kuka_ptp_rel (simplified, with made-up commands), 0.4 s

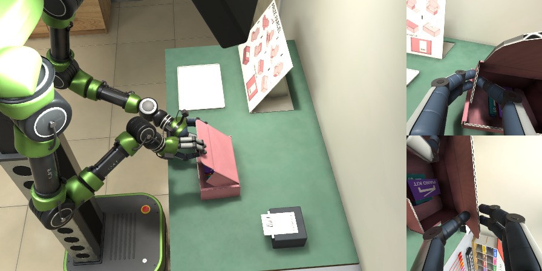R joints -41 -20 124 -17 -81 37, 451 -51 222, 93 4 -37, 37 2 93, 13, tips 0 -16 145, 12 16 146, -12 13 147. L joints -21 -25 103 75 -16 28, 480 97 138, 92 8 -39, 11 -99 4, 0, tips 0 9 144, 12 -5 144, -12 -8 145. Torso joints 748. Base. Camera 448 -878 1434, 1 59 -80, 100 -6 -3

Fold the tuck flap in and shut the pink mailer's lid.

R: GRIP(0.7)
R: SET_thumb({thumb_x 0.0, thumb_y 4.9, thumb_z 0.0})
R: SET_index({index_x 0.0, index_y -4.6, index_z 0.0})
R: SET_middle({middle_x 0.0, middle_y -5.7, middle_z 0.1})
L: SET_middle({middle_x 0.0, middle_y -1.3, middle_z 0.5})
